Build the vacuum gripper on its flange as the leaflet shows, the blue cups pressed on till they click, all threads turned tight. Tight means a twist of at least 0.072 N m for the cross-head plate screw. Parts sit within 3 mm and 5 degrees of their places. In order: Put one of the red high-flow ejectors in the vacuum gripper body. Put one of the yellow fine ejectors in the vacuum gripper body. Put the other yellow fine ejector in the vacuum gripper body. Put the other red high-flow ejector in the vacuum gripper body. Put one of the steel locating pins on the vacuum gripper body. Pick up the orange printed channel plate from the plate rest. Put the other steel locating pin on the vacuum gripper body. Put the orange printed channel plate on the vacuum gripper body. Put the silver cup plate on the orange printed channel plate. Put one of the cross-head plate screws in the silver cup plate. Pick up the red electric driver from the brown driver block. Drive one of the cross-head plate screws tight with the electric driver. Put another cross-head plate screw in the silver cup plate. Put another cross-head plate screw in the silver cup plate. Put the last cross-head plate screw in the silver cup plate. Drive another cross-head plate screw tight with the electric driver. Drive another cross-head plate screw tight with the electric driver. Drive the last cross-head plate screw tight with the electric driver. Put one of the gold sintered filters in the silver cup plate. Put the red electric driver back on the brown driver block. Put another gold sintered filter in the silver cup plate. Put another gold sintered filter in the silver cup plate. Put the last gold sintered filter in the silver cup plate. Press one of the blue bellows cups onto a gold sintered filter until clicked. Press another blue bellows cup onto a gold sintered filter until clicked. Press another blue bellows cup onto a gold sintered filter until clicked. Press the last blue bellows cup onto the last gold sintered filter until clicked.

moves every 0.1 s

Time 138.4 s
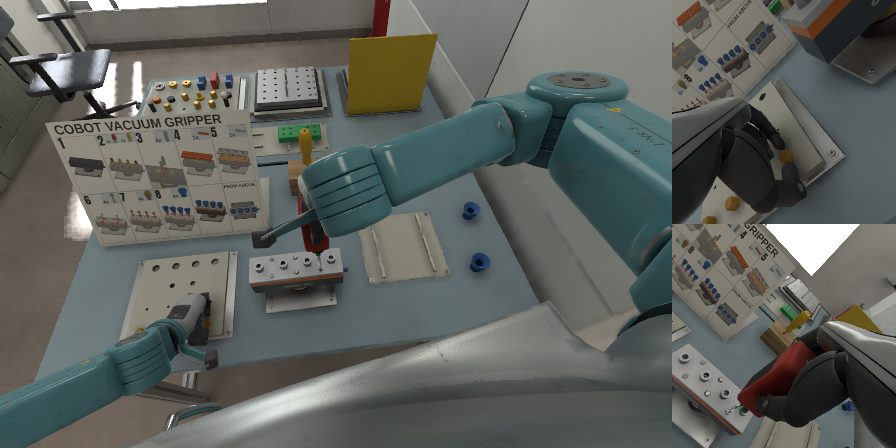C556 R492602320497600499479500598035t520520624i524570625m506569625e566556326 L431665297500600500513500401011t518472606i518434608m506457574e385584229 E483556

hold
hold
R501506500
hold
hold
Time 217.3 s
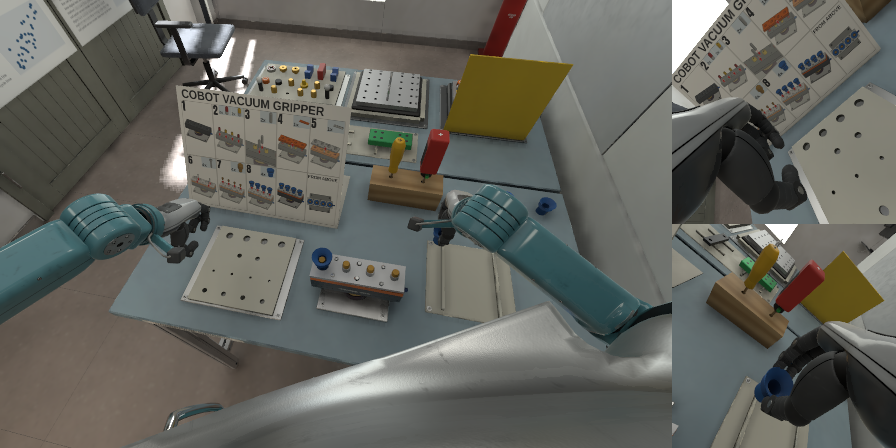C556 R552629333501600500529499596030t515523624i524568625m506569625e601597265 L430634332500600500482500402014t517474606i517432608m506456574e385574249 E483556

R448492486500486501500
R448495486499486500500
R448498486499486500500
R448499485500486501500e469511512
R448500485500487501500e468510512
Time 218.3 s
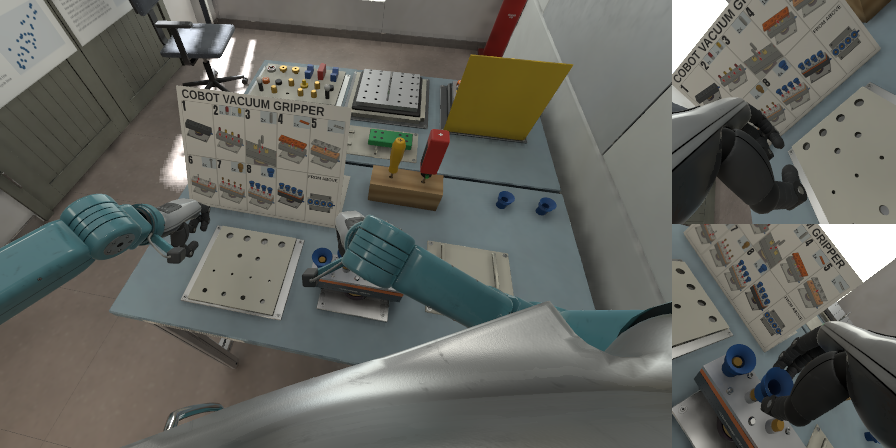C556 R506628320501600501487500599030t515523624i524568625m506569625e574607275 L430634332500600500482500402014t517474606i517432608m506456574e385574249 E483556

hold
hold
R500503500t503540483
R499505500
R499507500
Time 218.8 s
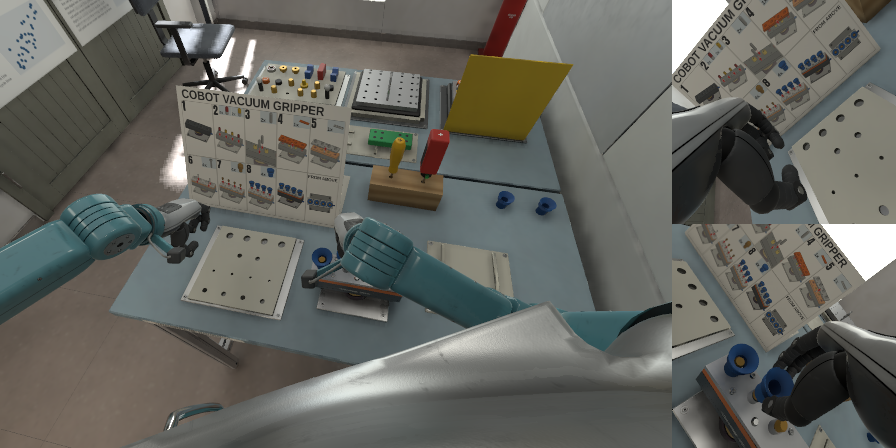C556 R506629320500600501487500599030t514524624i524568625m506569625e574607274 L430634332500600500482500402014t517474606i517432608m506456574e385574249 E483556

R500507500
R500507499
R500507499
R500507500
R500506501
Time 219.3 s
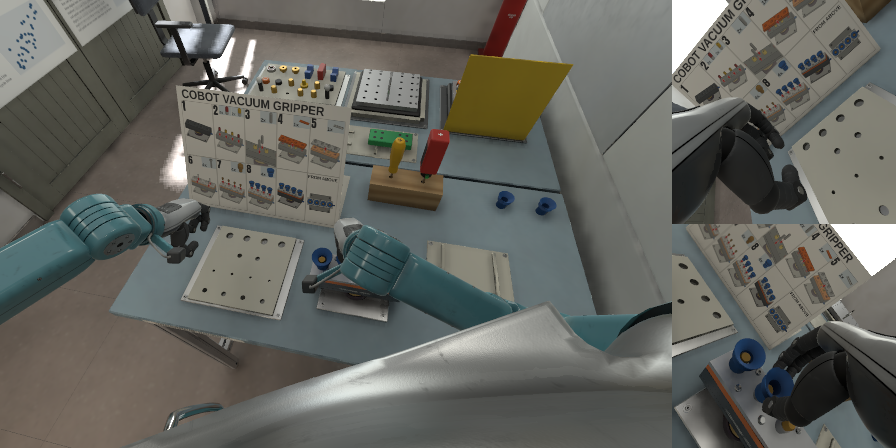C556 R506633320500600501487499599030t514524624i524568625m506569625e575608273 L430634332500600500482500402014t517474606i517432608m506456574e385574249 E483556

R500504500
hold
hold
hold
R500503500
R500507500
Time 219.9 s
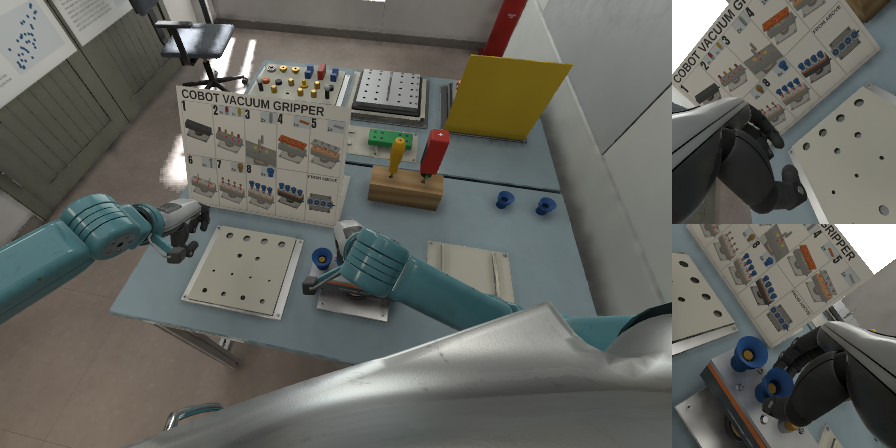C556 R506634320500600501487500599030t514524624i524568625m506569625e575608272 L430634332500600500482500402014t517474606i517432608m506456574e385574249 E483556

R500507500
R500506500
R500507500
R500508500499500500500t506539483
R501509500
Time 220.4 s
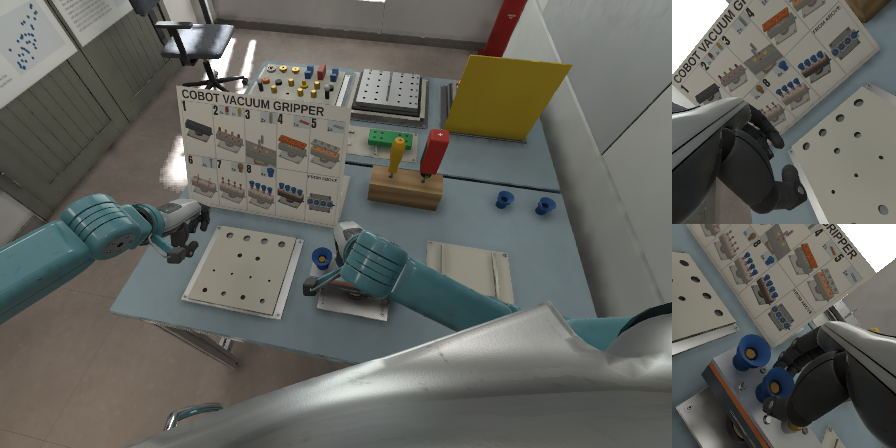C556 R505636321500600501487499599030t513524624i524568625m506569625e575608272 L430634332500600500482500402014t517474606i517432608m506456574e385574249 E483556

R501510500
hold
R500510499
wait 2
R501505499
R501501499
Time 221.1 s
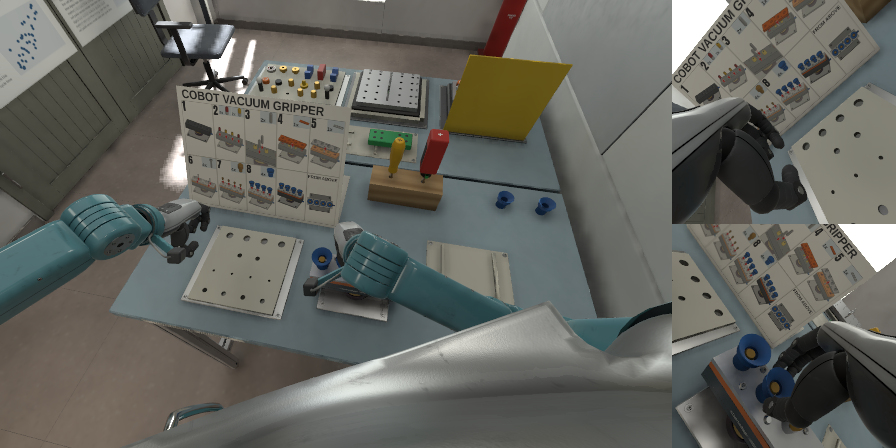C556 R505636320500600501487499599029t513524624i524568625m506568624e575608272 L430634332500600500482500402014t517474606i517432608m506456574e385574249 E483556

R500498499
R500497499
R500497499
hold
R500497500
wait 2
R500499499t503521494i499489497m500490496
R500501499t500501500i500499500m500499500
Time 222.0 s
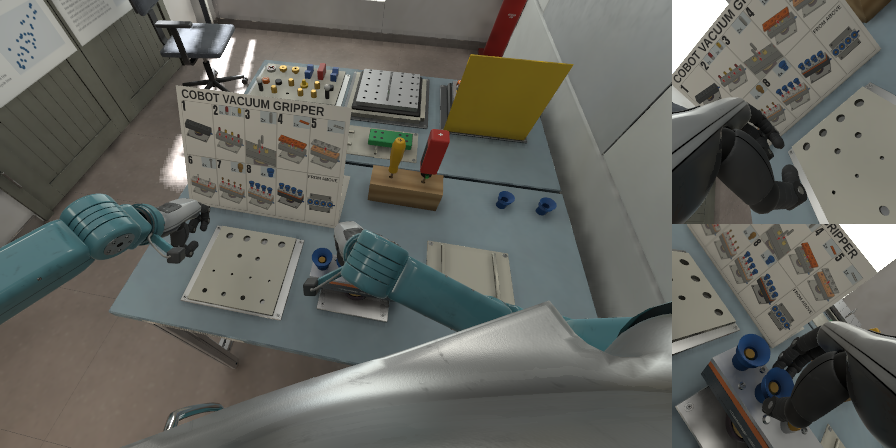C556 R506636320500600500487500599031t514523624i524568625m506569625e575608271 L430634332500600500482500402014t517474606i517432608m506456574e385574249 E483556

Rt500499500i500501500m500501500
Rt500499500i499502500m500501500
Rt500499500i499502500m500501500
Rt500498500i500502500m500502500
Rt501492500i500509500m500509500
R500500500t501488500i500514500m500516500
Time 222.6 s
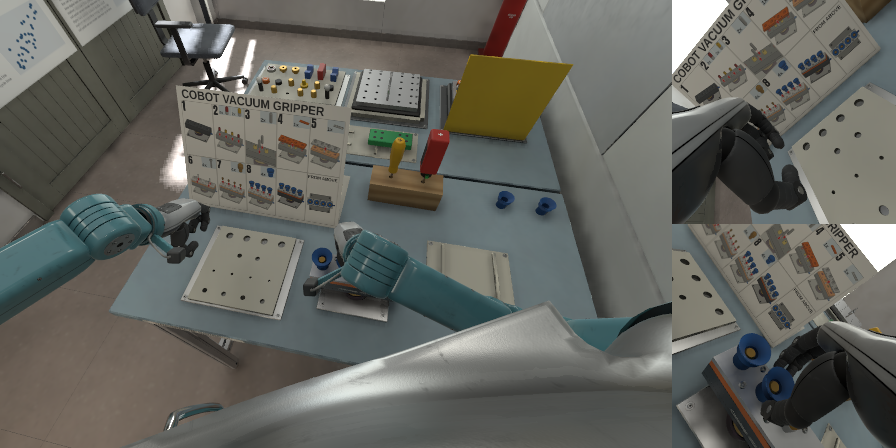C556 R506636320500600500487500599041t513518624i524574625m506575625e575608271 L430634332500600500482500402014t517474606i517432608m506456574e385574249 E483556

R500497501t501487500i500514500m500514500
R501492501t501492500i500508500m500507500
R503482502
R508474504500502500500e500497512
R523479513500505500500
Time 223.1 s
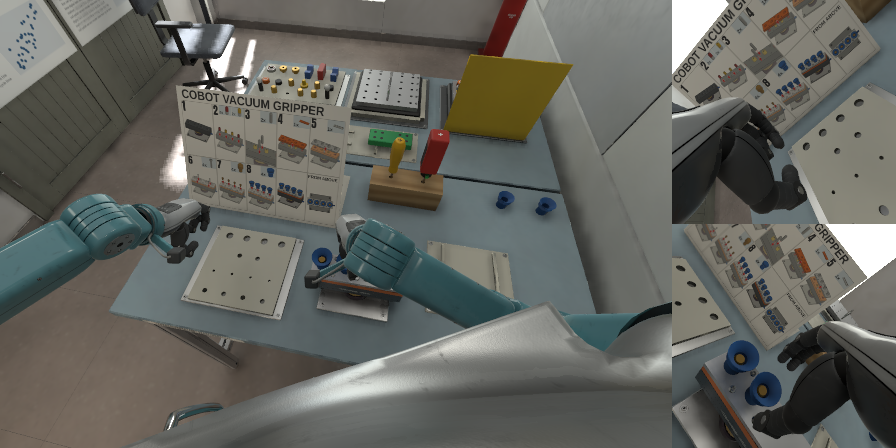C556 R507629321500600500488500599066t515506624i524587625m506588625e575607274 L430634332500600500482500402014t517474606i517432608m506456574e385574249 E483556

R538490522500508500500
R546498525500510500500
R547500525500510500500
R547501525500510500500
R547503526500510500500
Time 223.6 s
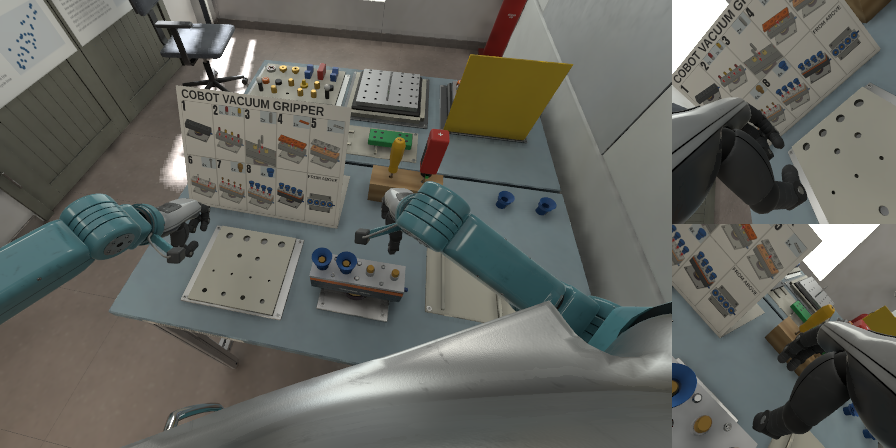C556 R530626333499600500505500600067t515506624i524587625m506588625e589602274 L430634332500600500482500402014t517474606i517432608m506456574e385574249 E483556

R546505526500511500500e525487499
R546506526500511499500
R546506526500512499500
R546508525500512500500
R546509525501512500500
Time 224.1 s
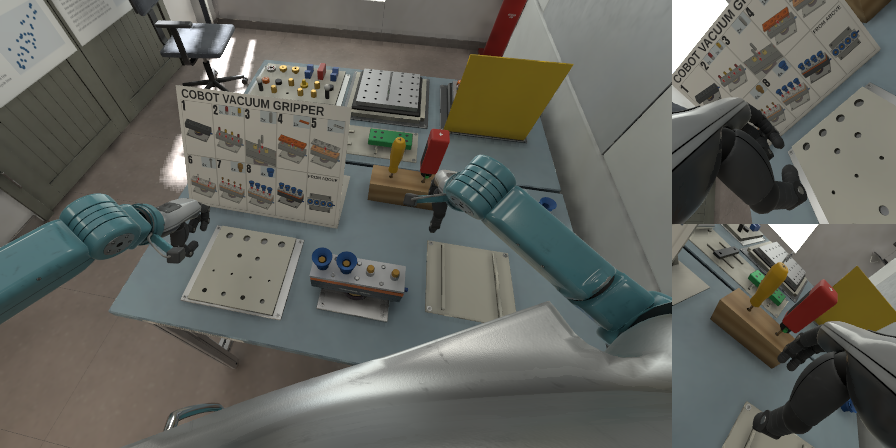C556 R555629347499600499526501597067t515506624i524587625m506588625e600596273 L430634332500600500482500402014t517474606i517432608m506456574e385574249 E483556

R546510525501512499500
R545511525500512499500
R545510525500512500500e507492505
R545510525500512500500
R546510525501512500500
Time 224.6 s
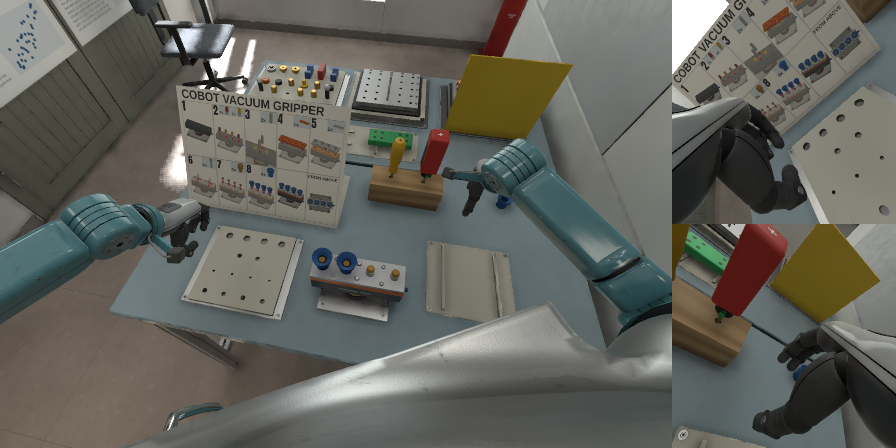C556 R579635361499600499547501588067t515506624i524587625m506588625e604592275 L430634332500600500482500402014t517474606i517432608m506456574e385574249 E483556

R546510525501512499500
R545510525500512499500
R545510525500512499500
R545511525501511500500
R543515524501511500500
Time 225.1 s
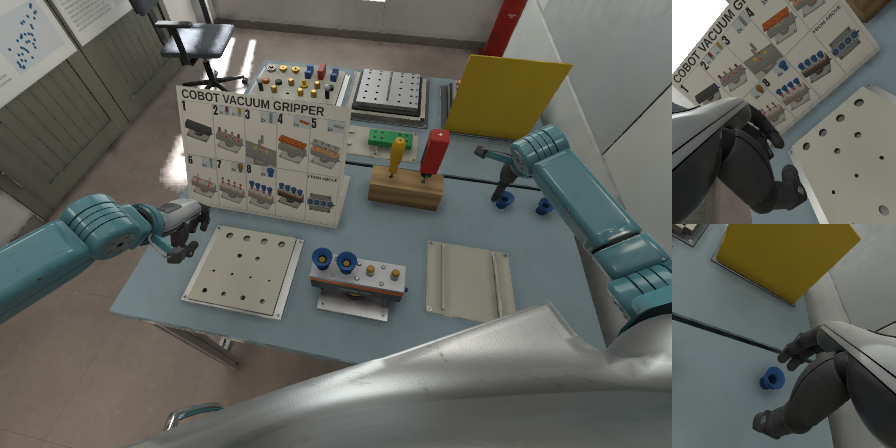C556 R604641374499600499565501576067t515506624i524587625m506588625e602590283 L430634332500600500482500402014t517474606i517432608m506456574e385574249 E483556

R538521521501510499500
R524527514500507499500
R511527507
R502518502
R500507501501500499500
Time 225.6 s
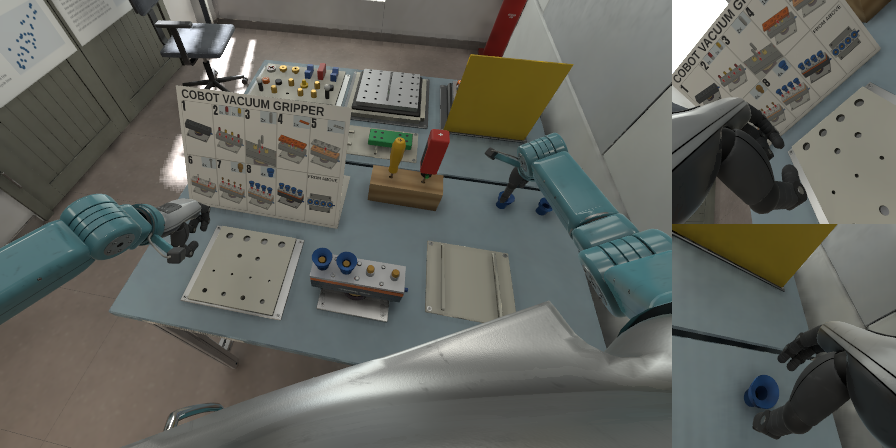C556 R616652381499600499572501569067t515506624i524587625m506588625e595589292 L430634332500600500482500402014t517474606i517432608m506456574e385574249 E483556

hold
R499500500
hold
Rt500505500i500497500m500497500
R500504500t500507500i500495500m500495500
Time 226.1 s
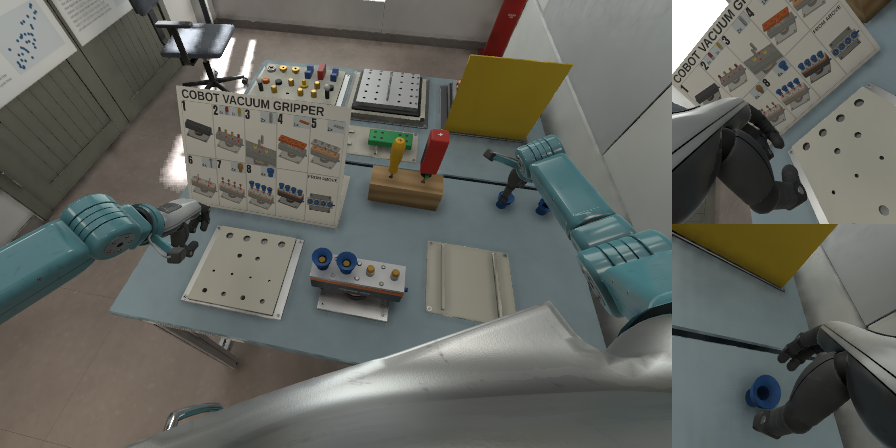C556 R615653381500600500573500569065t515507624i524587625m506587625e595589292 L430634332500600500482500402014t517474606i517432608m506456574e385574249 E483556

R501507499i500495500m500495500
R500510499t500505500i500495500m500495500
R500511500t500505500i500495500m500495500
R500510500i500495500m500495500
R500508500t500504500i500495500m500495500
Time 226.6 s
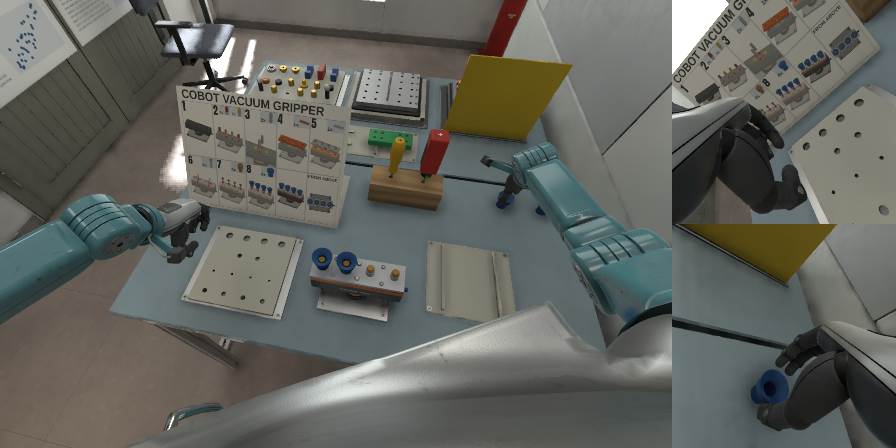C556 R616658381500600500573500569048t515516624i524578625m506579625e593590293 L430634332500600500482500402014t517474606i517432608m506456574e385574249 E483556

R500505500t500503500i500495500m500495500
Rt500504500i500495500m500495500
Ri500495500m500495500
Rt500504500i500495500m500495500
Ri500495500m500495500
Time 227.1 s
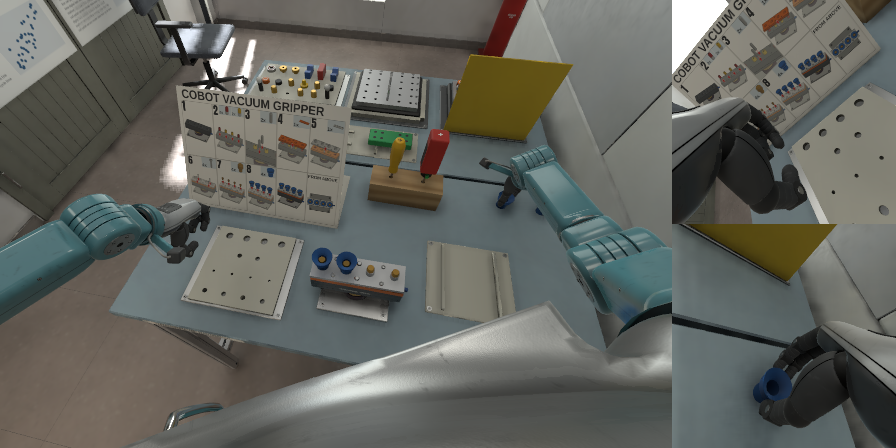C556 R616659381500600500573500569036t515520624i524571625m506571625e593590293 L430634332500600500482500402014t517474606i517432608m506456574e385574249 E483556

Rt500501500i500499500m501500500
Rt501516497i499493498m500494497
R500499500t503532490i498486495m500486494
R500496500t504541484i497480493m499481492
R500491500
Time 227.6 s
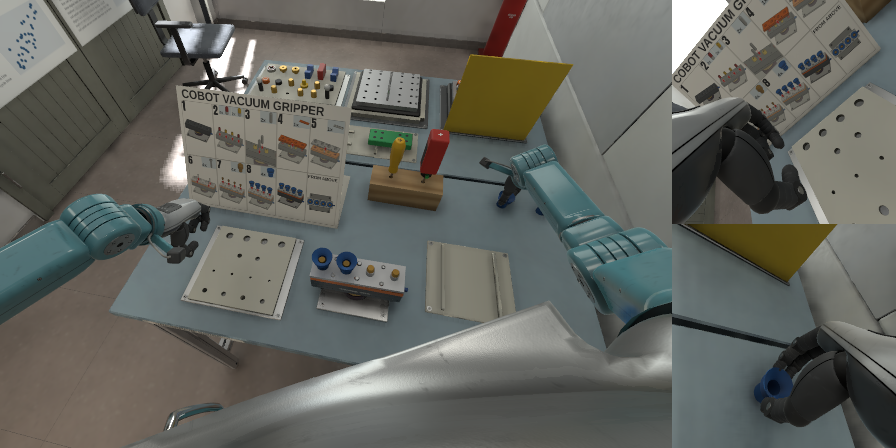C556 R615658381500600500573500569031t515523624i524569625m506570625e593590293 L430634332500600500482500402014t517474606i517432608m506456574e385574249 E483556

R500479500t504539484i498479494m499480492
R497468498e516495491
R487463492500498500500
R475466484500494500500
R465474477500492500500
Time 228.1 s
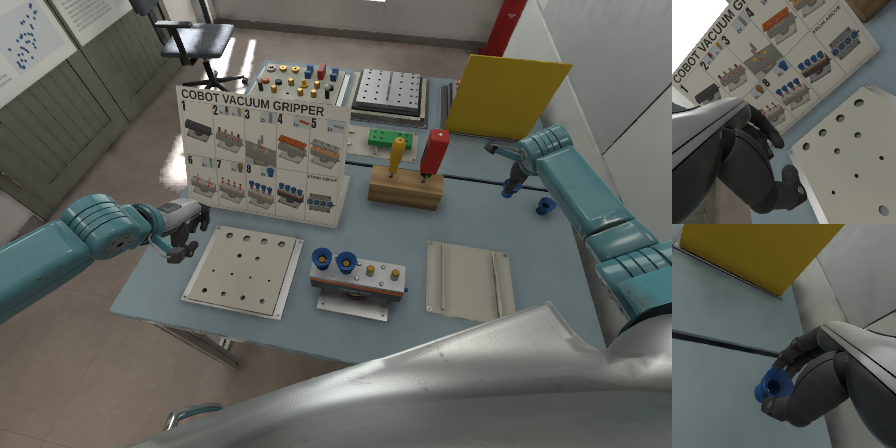C556 R610643377500600500570500572031t515523624i525568625m507570625e600589286 L430634332500600500482500402014t517474606i517432608m506456574e385574249 E483556

R459484473500491500500
R455489471499490500500
R454490471499490501500
R455490471499490501500e504504484
R455489471499490501500e503503487
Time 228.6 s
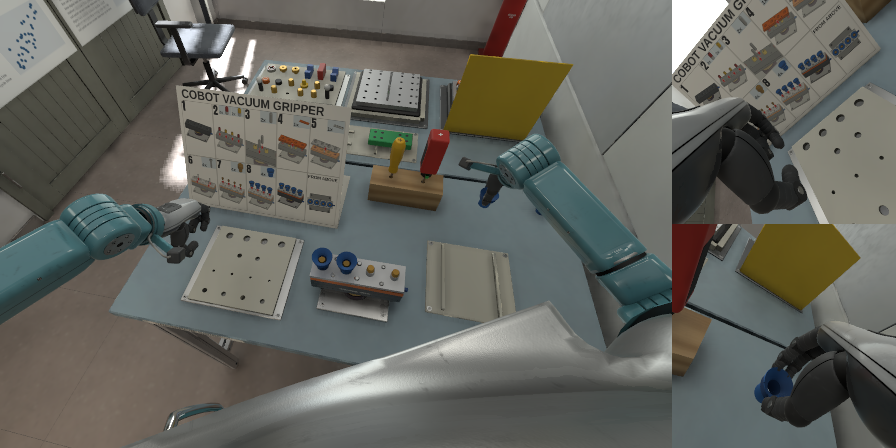C556 R587635362500600501556499583031t515523624i525568625m507570625e604592275 L430634332500600500482500402014t517474606i517432608m506456574e385574249 E483556

R455489471499490500500t506539484e499504490
R455490471499490500500e496506492
R455490472500490501500e494507494
R455490472500491501500e491508496
R454490471499491500500e488509499
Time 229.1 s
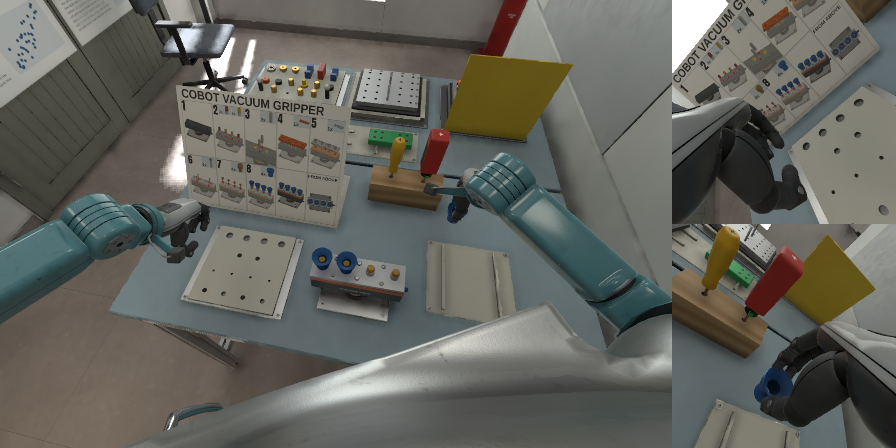C556 R563629347500600501540499591031t516523624i525568625m507569625e602595270 L430634332500600500482500402014t517474606i517432608m506456574e385574249 E483556

R455491471499490500500
R455493472499490500500
R455495472500491500500
R454497471500492501500
R454498471499492501500
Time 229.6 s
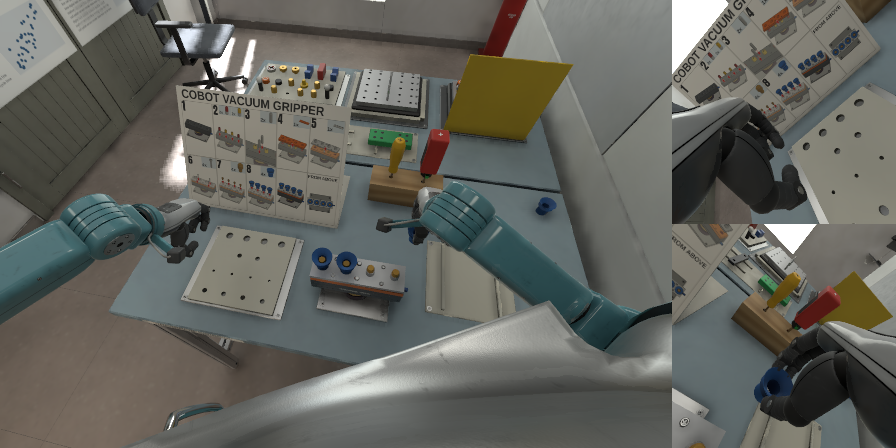C556 R539626331500600501524499597031t516523624i525568625m507569625e592602270 L430634332500600500482500402014t517474606i517432608m506456574e385574249 E483556

R455499471499492500500e473512502
R457500473500492500500e474510502
R466504478500494500500
R476506484499496500500
R487505492
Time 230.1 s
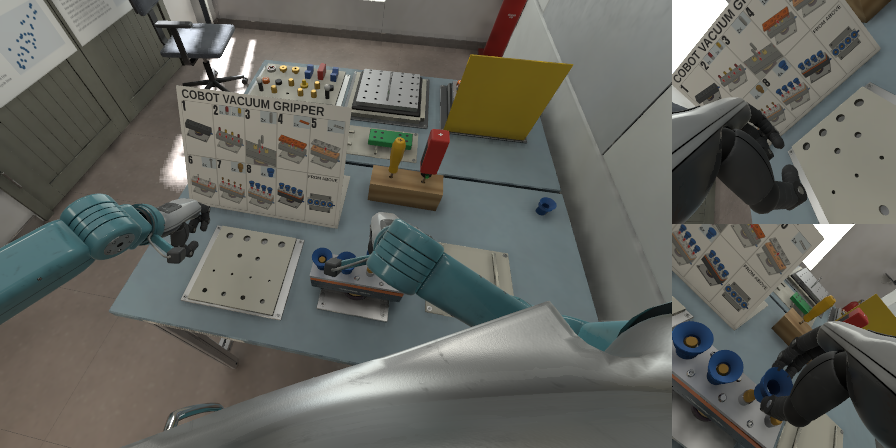C556 R519627318501600500513500599031t516523624i525568625m507569625e579607270 L430634332500600500482500402014t517474606i517432608m506456574e385574249 E483556

R496502498500499501500
hold
hold
R501502500498500502500
R501504501497500504500
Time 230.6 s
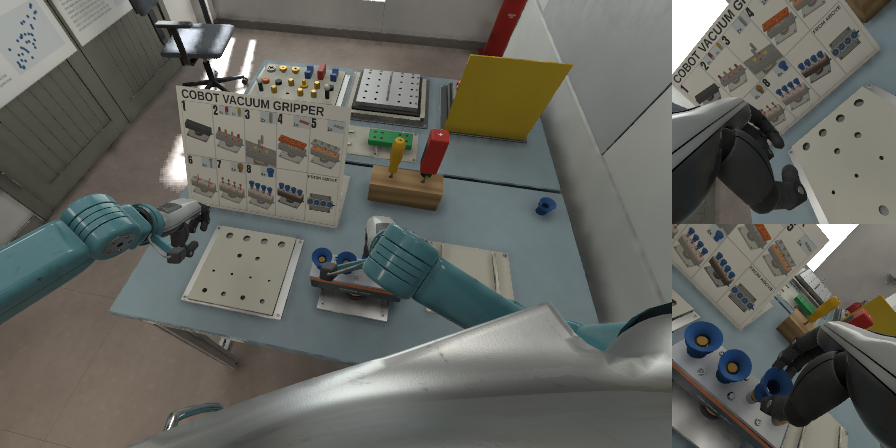C556 R518628318499600499512501599031t516523624i525568625m507569625e579607269 L430634332500600500482500402014t517474606i517432608m506456574e385574249 E483556

R501506501498500504500
R501507501
R501507500
R500507500
R500507500
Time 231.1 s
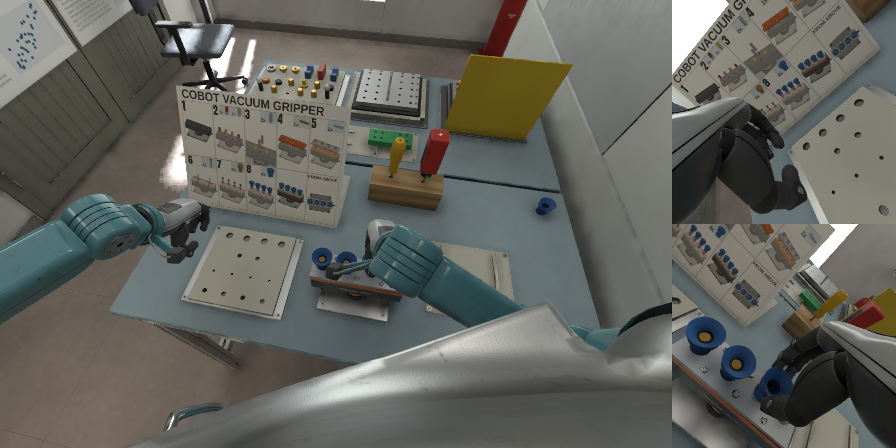C556 R518631318495600497512503599031t516523624i525568625m507569625e581607267 L430634332500600500482500402014t517474606i517432608m506456574e385574249 E483556

R500506500
R500504500
hold
hold
hold
Ri496479493m499481493
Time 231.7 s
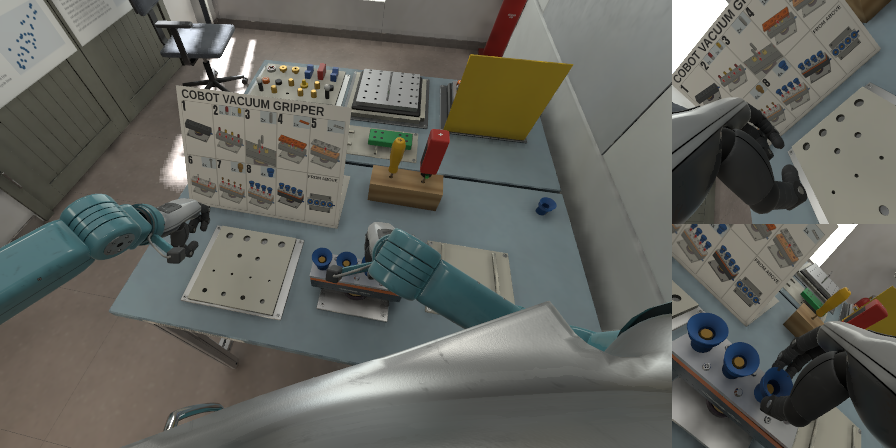C556 R518633318495600497512503599031t516523624i525568625m507569625e582607266 L430634332500600500482500402014t517474606i517432608m506456574e385574249 E483556

hold
R500501500
R500504500
R500508500
R500508500
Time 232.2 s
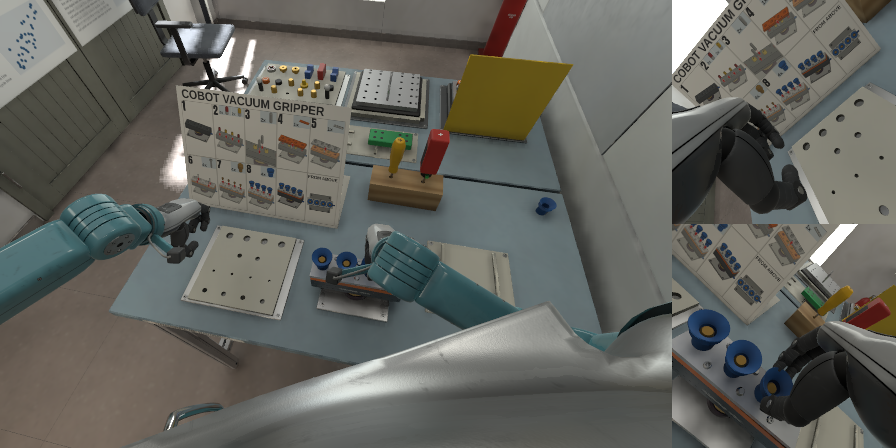C556 R518635318495600498512503599031t516523624i524569625m506569625e582607266 L430634332500600500482500402014t517474606i517432608m506456574e385574249 E483556

R500507500
R500508500
R501509500
R501510499
R501510499
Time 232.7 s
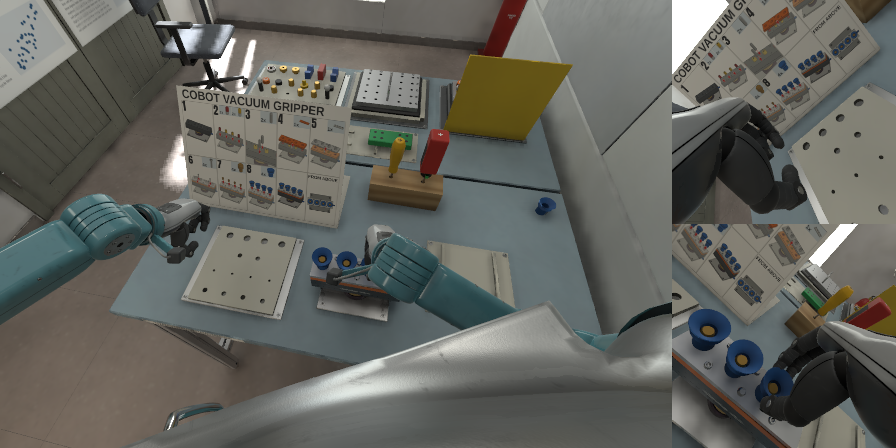C556 R518636319495600499512502599030t516523624i524568625m506568624e582607266 L430634332500600500482500402014t517474606i517432608m506456574e385574249 E483556

R501510499
R501511500499500499500
hold
hold
R501509499
R501505499
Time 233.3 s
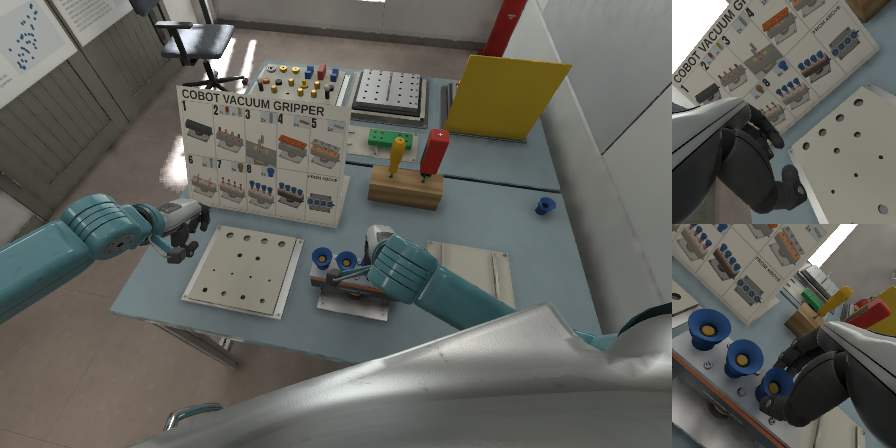C556 R518636319495600499512502599030t517523624i523567625m506568624e582607265 L430634332500600500482500402014t517474606i517432608m506456574e385574249 E483556

R501501499
R501498499
R501497499e501499504
R501497499
Rt503540483m499481492
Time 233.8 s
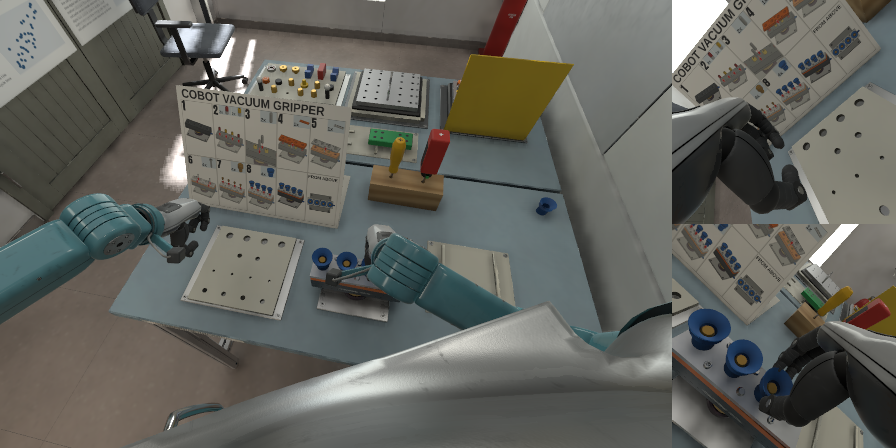C556 R518635318496600498512502599031t517523624i524568625m506568624e582607266 L430634332500600500482500402014t517474606i517432608m506456574e385574249 E483556

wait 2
R501499500t501521494i499490497m500490496
R501501500t501500500i500499500m501500500
Rt500499500i500501500m500501500
Rt500499500i500502500m500502500
Rt500499500i500502500m500502500
Rt500499500i500503500m500503500
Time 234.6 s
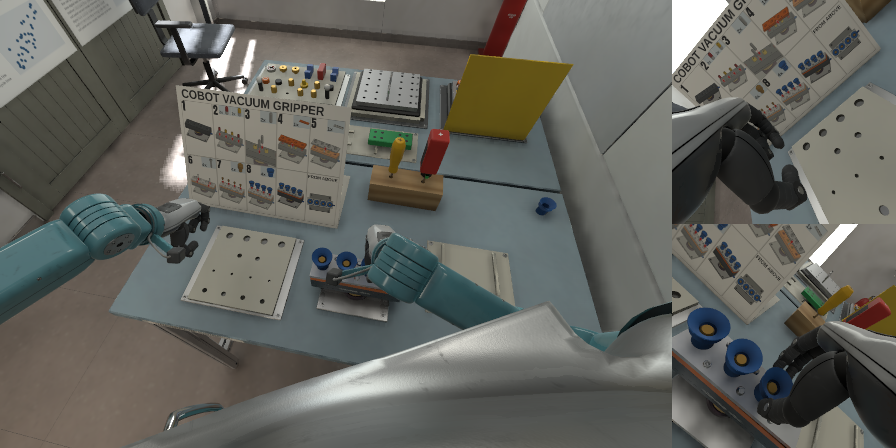C556 R518635318496600498512503599036t517519624i524570625m506571624e582607266 L430634332500600500482500402014t517474606i517432608m506456574e385574249 E483556

Rt499493499i500508500m500508500
Rt498489500i500513500m500513501
R499497500t498488500i500513500m500514501
R500492500i500509500m500509500
R503482502t499497500
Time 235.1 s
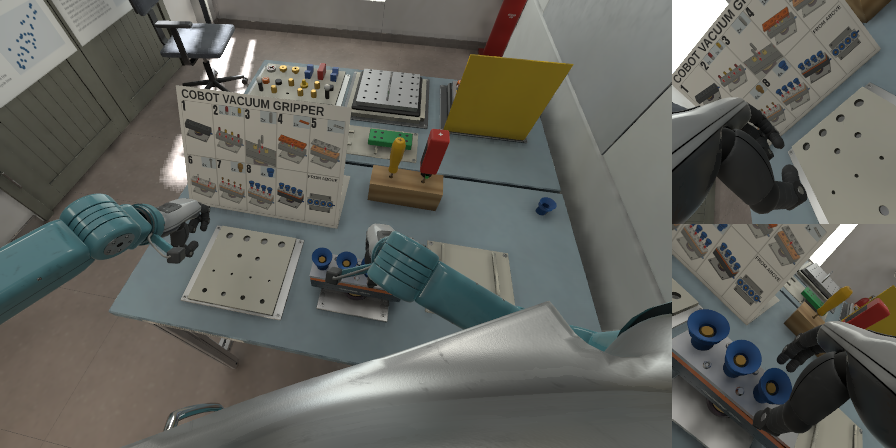C556 R518634318496600498512503599064t515507624i524586625m506586625e582607266 L430634332500600500482500402014t517474606i517432608m506456574e385574249 E483556

R508474505500501500500
R522479514501503499500
R536490523501506498500
R543498527500506498500e528486505
R545500528500506498500e530485504
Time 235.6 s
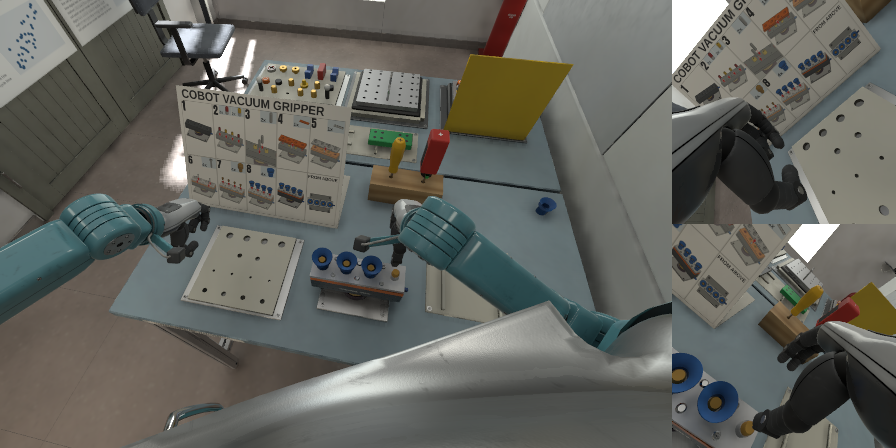C556 R532626327497600499519502598066t515506624i524587625m506587625e589603270 L430634332500600500482500402014t517474606i517432608m506456574e385574249 E483556

R545500528501507498500e527485502
R544500528501507498500e524485501
R545501527501507498500e522485500
R546503526501508499500e521486498
R547506523501508500500
